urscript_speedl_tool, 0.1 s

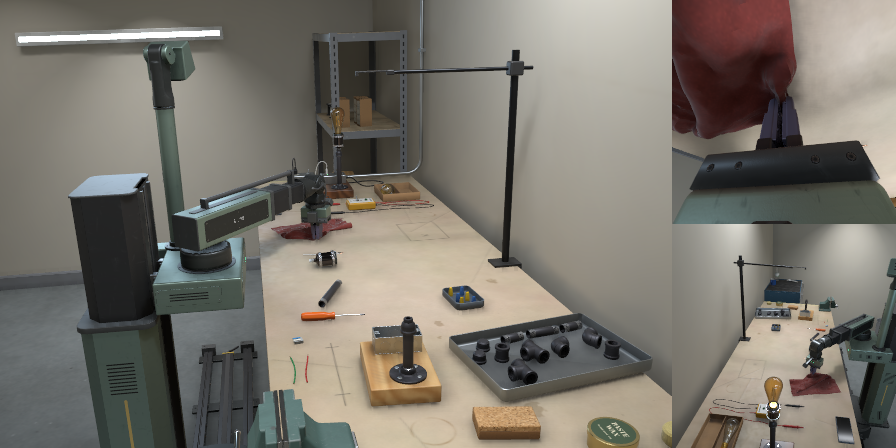R -88 686 2093, 3 100 -2, 96 -3 -29, 3. Base. Camera 705, -1 30 96, 100 3 0

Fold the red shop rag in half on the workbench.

speedl(in_tool([0.010, -0.014, -0.011, -0.59, -0.23, 0.00]), a=5)
rq_move(240)
set_base([0.000, 0.000, 0.00])
